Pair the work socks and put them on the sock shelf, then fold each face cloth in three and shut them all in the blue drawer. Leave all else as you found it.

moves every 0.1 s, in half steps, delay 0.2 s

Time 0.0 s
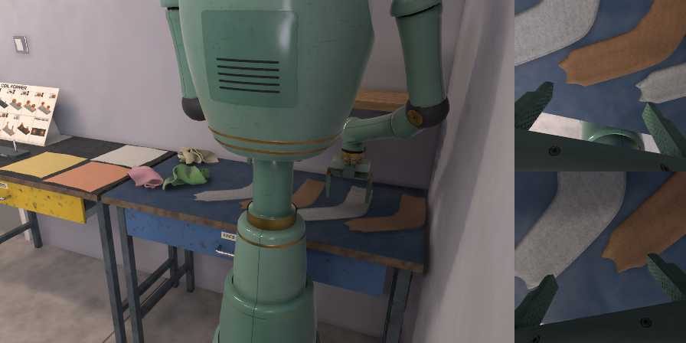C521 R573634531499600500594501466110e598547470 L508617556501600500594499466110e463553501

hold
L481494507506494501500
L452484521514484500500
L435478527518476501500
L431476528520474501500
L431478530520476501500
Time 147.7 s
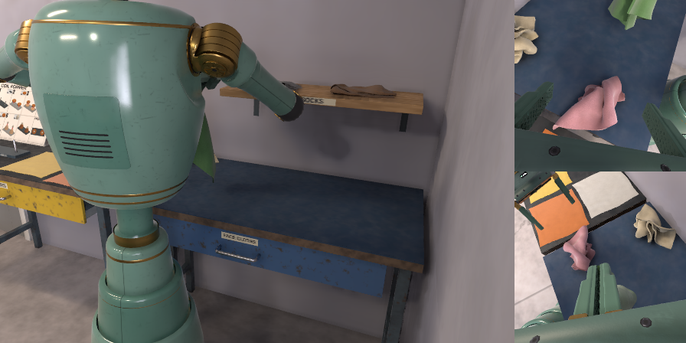C521 R442568597447574541561500579003e524562538 L381606611570571494491500400110e299540562

hold
hold
hold
hold
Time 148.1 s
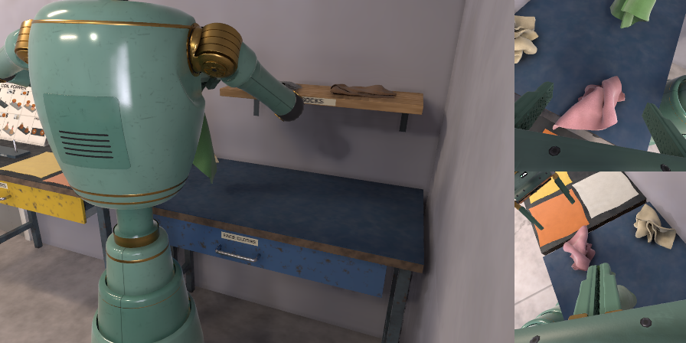C521 R442568597447574541561500579003e524562538 L381606611570571494491500400110e299540562

hold
hold
hold
hold
hold
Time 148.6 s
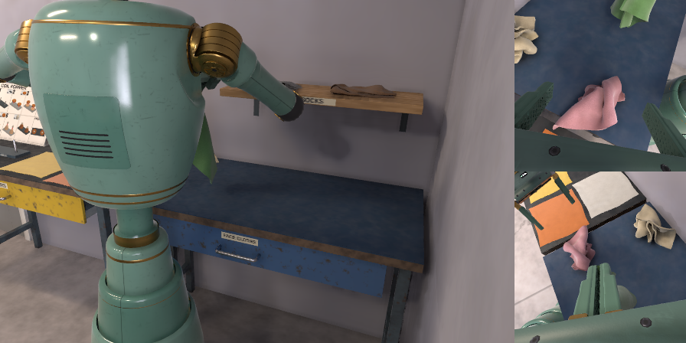C521 R442568597447574541561500579003e524562538 L381606611570571494491500400110e299540562

hold
hold
hold
hold
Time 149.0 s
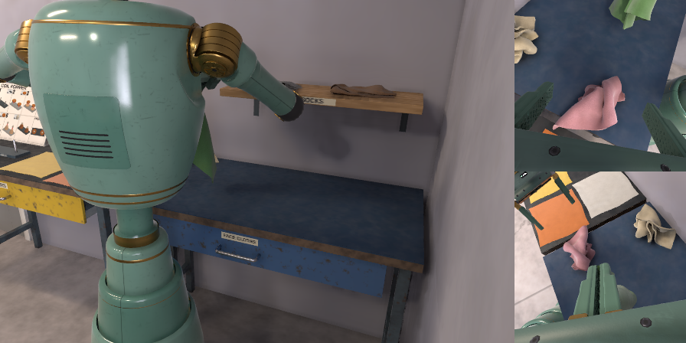C521 R442568597447574541561500579003e524562538 L381606611570571494491500400110e299540562

hold
hold
hold
hold
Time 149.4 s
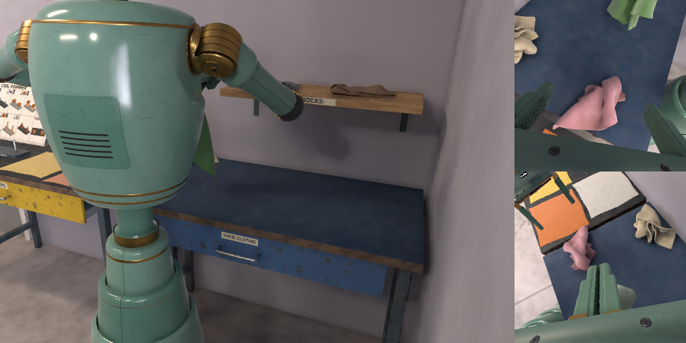C521 R442568597447574541561500579003e524562538 L381606611570571494491500400110e299540562

hold
hold
hold
hold
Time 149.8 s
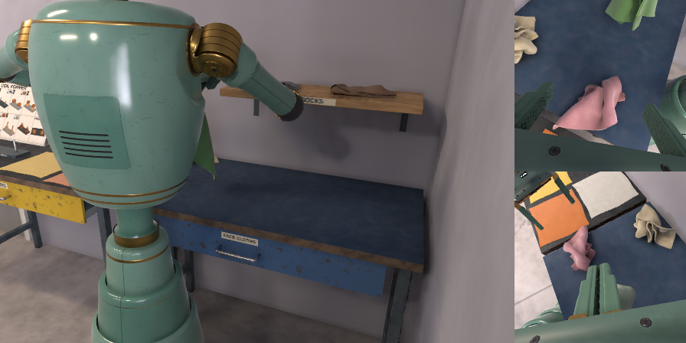C521 R442568597447574541561500579003e524562538 L381606611570571494491500400110e299540562

hold
hold
hold
hold
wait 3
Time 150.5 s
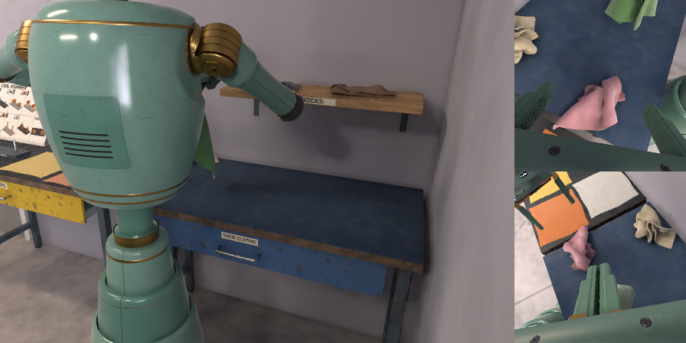C521 R442568597447574541561500579003e524562538 L381606611570571494491500400110e299540562

hold
hold
hold
hold
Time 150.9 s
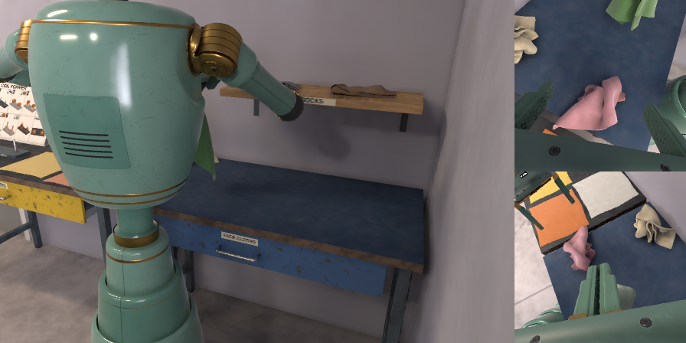C521 R442568597447574541561500579003e524562538 L381606611570571494491500400110e299540562

hold
hold
hold
hold
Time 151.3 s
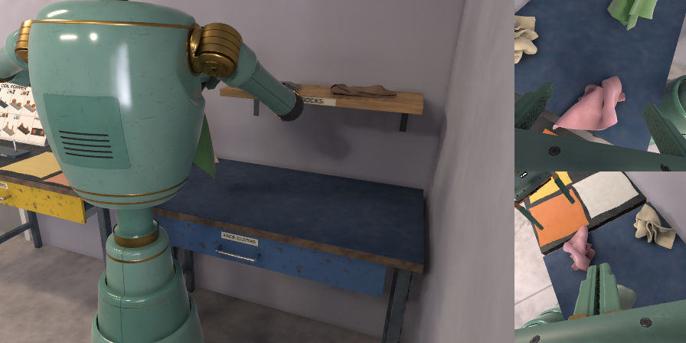C521 R442568597447574541561500579003e524562538 L381606611570571494491500400110e299540562

hold
hold
hold
hold
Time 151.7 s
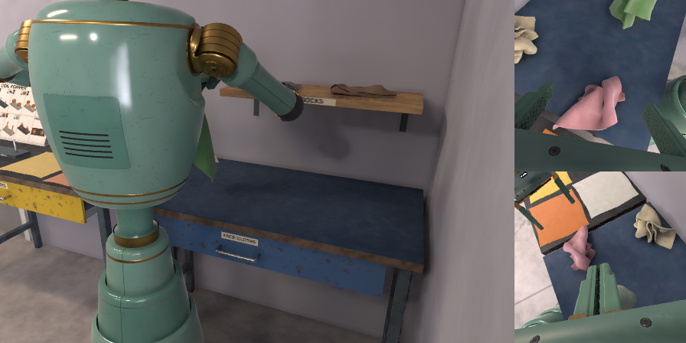C521 R442568597447574541561500579003e524562538 L381606611570571494491500400110e299540562

hold
hold
hold
hold
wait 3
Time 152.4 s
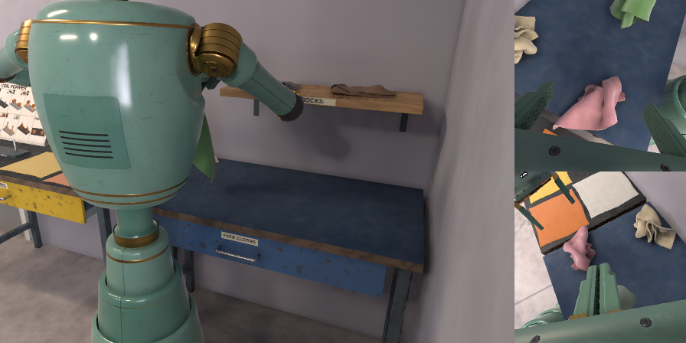C521 R442568597447574541561500579003e524562538 L381606611570571494491500400110e299540562

hold
hold
hold
hold
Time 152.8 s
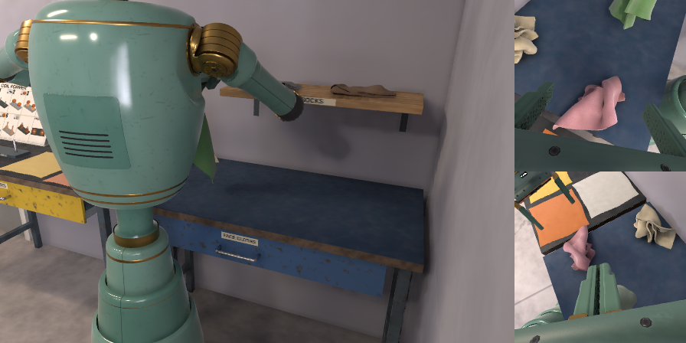C521 R442568597447574541561500579003e524562538 L381606611570571494491500400110e299540562

hold
hold
hold
hold
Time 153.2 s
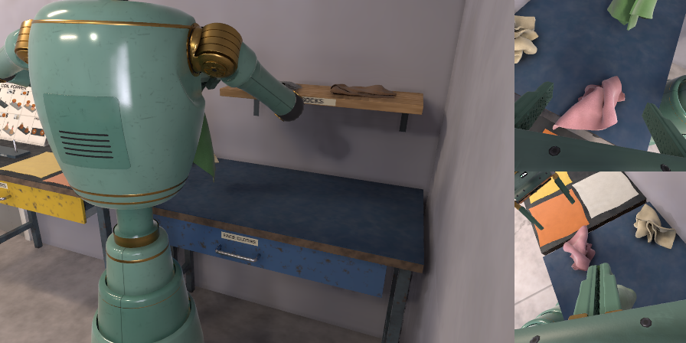C521 R442568597447574541561500579003e524562538 L381606611570571494491500400110e299540562

hold
hold
hold
hold
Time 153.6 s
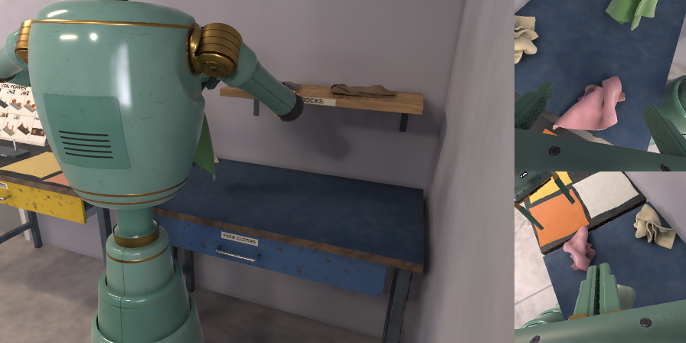C521 R442568597447574541561500579003e524562538 L381606611570571494491500400110e299540562

hold
hold
hold
hold
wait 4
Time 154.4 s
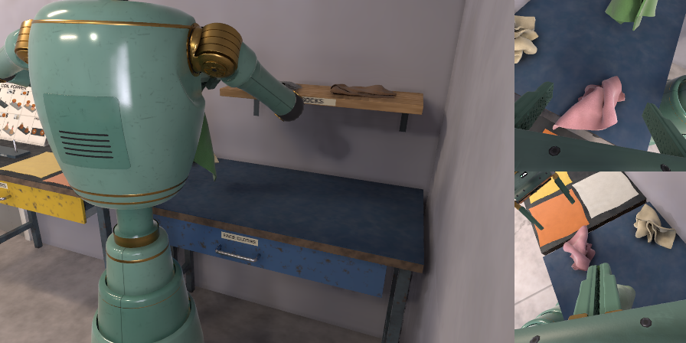C521 R442568597447574541561500579003e524562538 L381606611570571494491500400110e299540562

hold
hold
hold
hold
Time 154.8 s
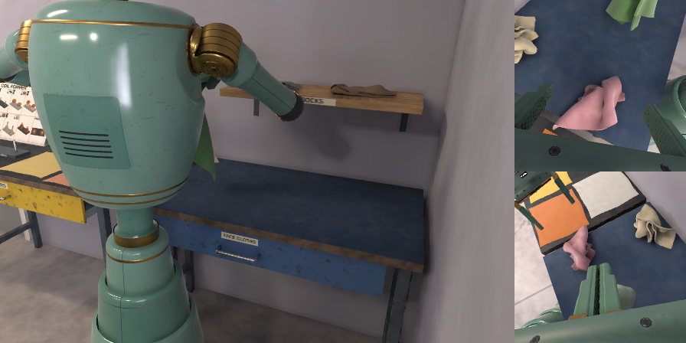C521 R442568597447574541561500579003e524562538 L381606611570571494491500400110e299540562

hold
hold
hold
hold
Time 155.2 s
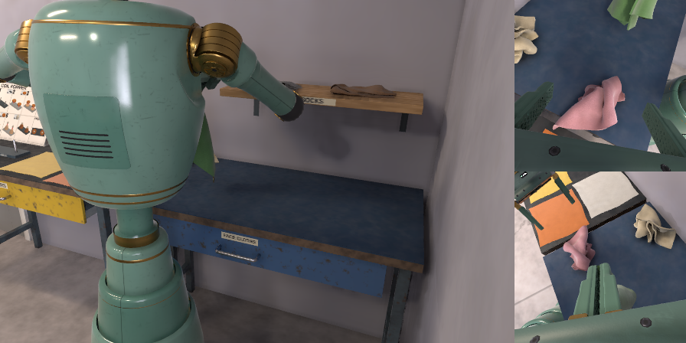C521 R442568597447574541561500579003e524562538 L381606611570571494491500400110e299540562

hold
hold
hold
hold
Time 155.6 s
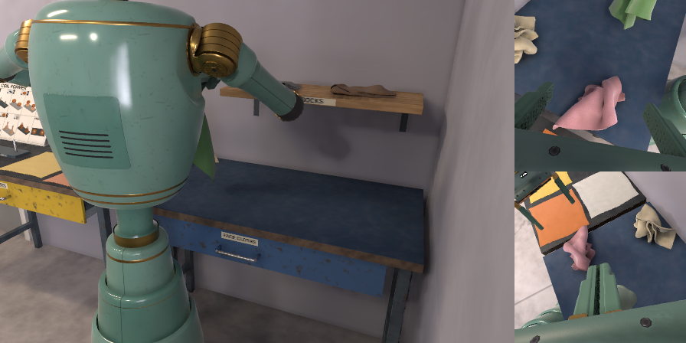C521 R442568597447574541561500579003e524562538 L381606611570571494491500400110e299540562

hold
hold
hold
hold
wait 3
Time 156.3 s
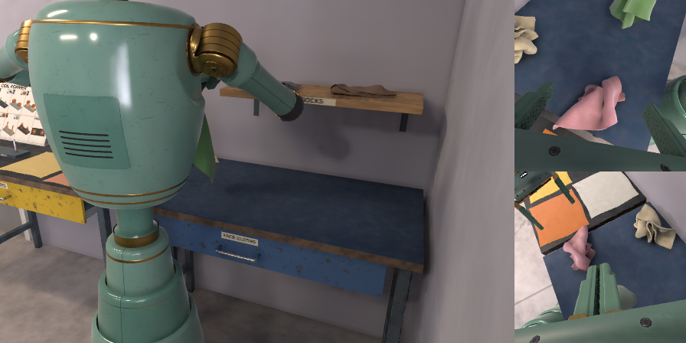C521 R442568597447574541561500579003e524562538 L381606611570571494491500400110e299540562

hold
hold
hold
hold
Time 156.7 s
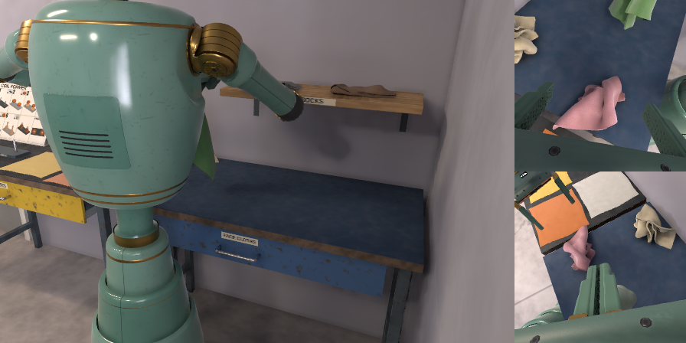C521 R442568597447574541561500579003e524562538 L381606611570571494491500400110e299540562

hold
hold
hold
hold
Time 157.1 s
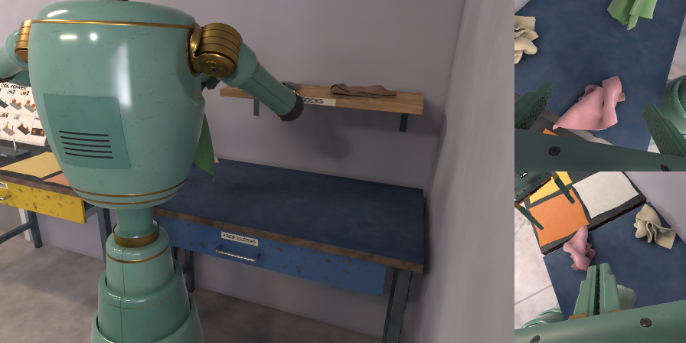C521 R442568597447574541561500579003e524562538 L381606611570571494491500400110e299540562

hold
hold
hold
hold
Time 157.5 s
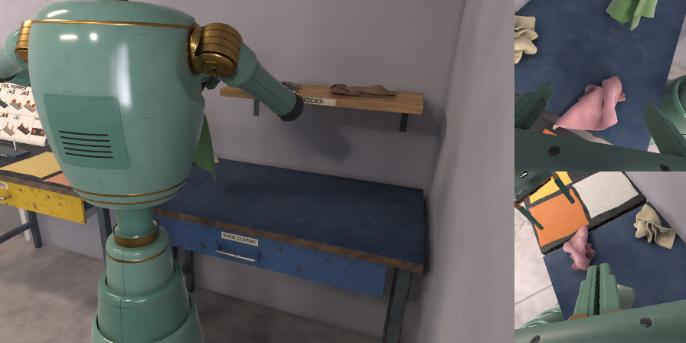C521 R442568597447574541561500579003e524562538 L381606611570571494491500400110e299540562

hold
hold
R500508498 L519506497498504498461
R500518498 L535514495499510496500
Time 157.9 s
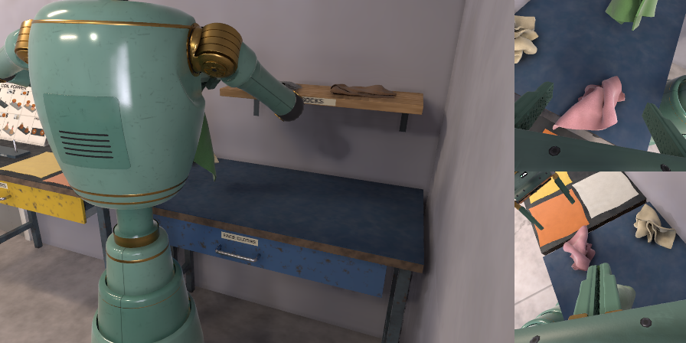C521 R442568597447574541561500579003e524562538 L381606611570571494491500400110e299540562

R500522500 L543518496499512496500
R502522500 L543518496501510496500
R500522500e494520487 L543518496501510496500
R500522500 L541516496501512496500
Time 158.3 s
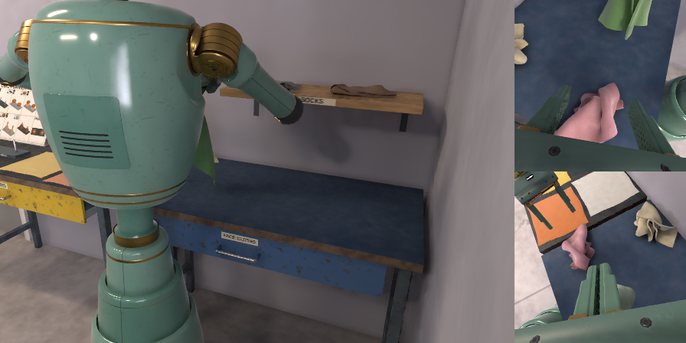C521 R442572597447574540561500579003e524564537 L389609610571569488484499401071e303544565

R500522500 L541518496498512498500e535514525
R500522498 L537516495498510498500
R500512498 L523508497500506498500
hold
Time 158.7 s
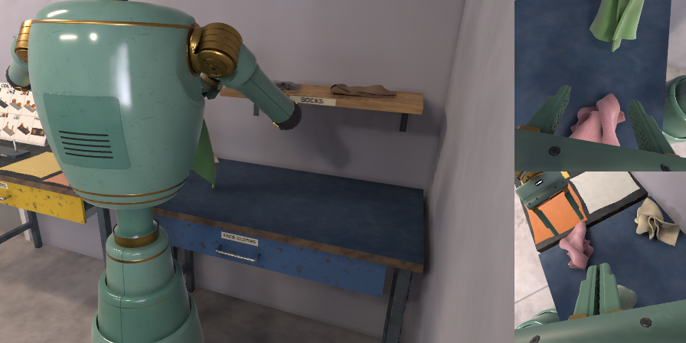C521 R442576597447574541561500579003e523567534 L397613610572567482476499403071e310548570

hold
R500500500
R500500500 L500500500
hold
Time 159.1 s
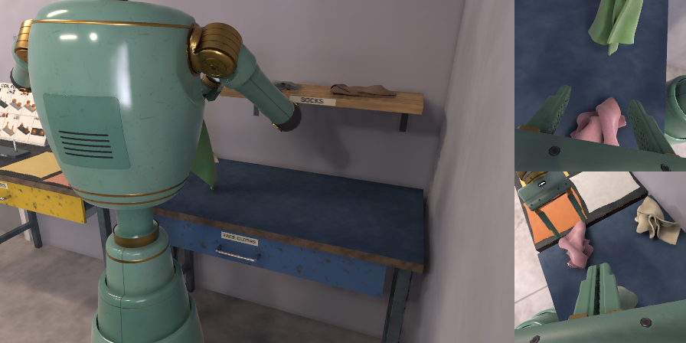C521 R442578597447574541561500579003e522568533 L399614609572567480474500404071e313550571

hold
hold
R498498498
hold
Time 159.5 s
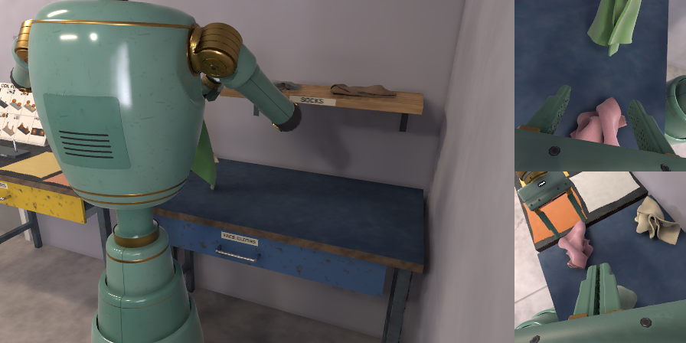C521 R442578597447574541561500579003e522568533 L400614609572567480474500404071e313550571

hold
hold
hold
hold
